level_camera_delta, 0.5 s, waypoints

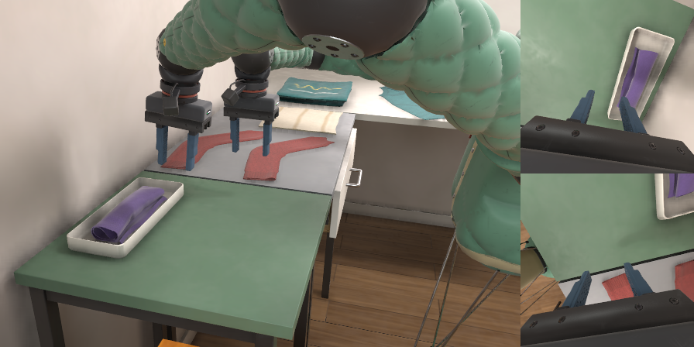R -12 370 1001, 0 100 0, -96 0 29, 60. L -151 340 844, -10 99 3, -96 -10 25, 46. Base. Camera 1283, 1 40 92, 100 -2 0

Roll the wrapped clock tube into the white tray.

done
